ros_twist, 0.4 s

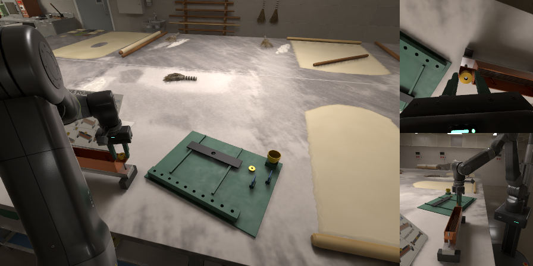R 481 -269 150, 0 0 -100, 64 77 0, 36. Base. Camera -110 -66 677, 53 -59 -61, -74 -67 0

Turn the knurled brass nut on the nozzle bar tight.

twist: {linear: {x: -0.001, y: 0.000, z: -0.001}, angular: {x: 0.01, y: 0.00, z: 1.97}}
gripper: {position: 0.036}
cmd_vel: {linear: {x: 0.000, y: 0.000}, angular: {z: 0.000}}
